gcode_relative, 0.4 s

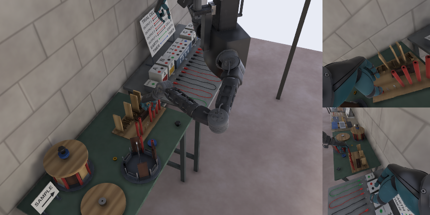R 252 -320 496, -38 28 -88, 92 6 -38, 13, tips 15 27 125, 15 66 126, 6 43 74, -10 40 66. L 497 140 195, 1 0 -100, -87 50 -1, 25, tips 15 -27 124, 24 -67 126, 6 -67 125, -10 -40 66. Base. Camera 669 1364 1434, -14 -69 -71, -97 25 -6

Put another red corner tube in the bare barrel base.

T2 G91 G1 X-8.8 Y-50.1 Z-29.6 A0.3 B0.6 C2.1 S25.0
